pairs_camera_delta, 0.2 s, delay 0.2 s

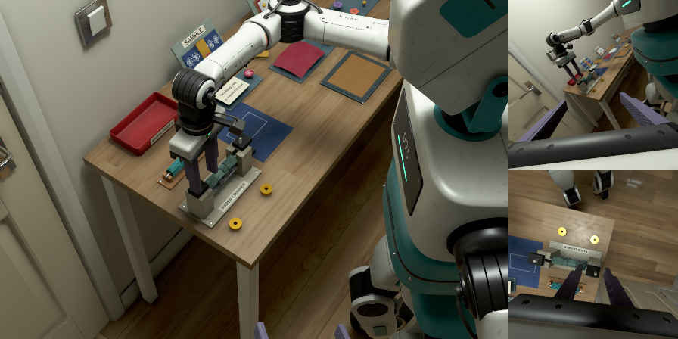R -107 16 1241, 1 62 79, -51 68 -53, 51. L 75 261 932, -21 -49 85, 95 10 30, 128. Base. Camera 1956, 0 -61 -79

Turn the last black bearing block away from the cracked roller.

R: position x=-16 y=+19 z=+37 rotation rx=+0.3 ry=+2.6 rz=+3.8 | L: position x=+0 y=+0 z=+0 | base forward=+0 left=+0 turn_left=+0.0
